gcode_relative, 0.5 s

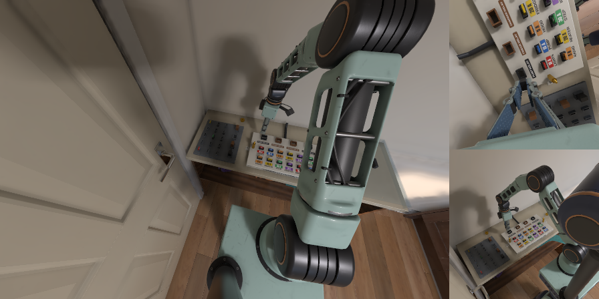R 536 103 100, 0 0 -100, -99 14 0, 14. Base. Camera -13 154 702, 52 15 -84, 28 -96 0

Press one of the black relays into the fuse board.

G91 G1 X2.6 Y-12.3 Z-13.6 A0.3 B-0.4 C7.3 S0.0
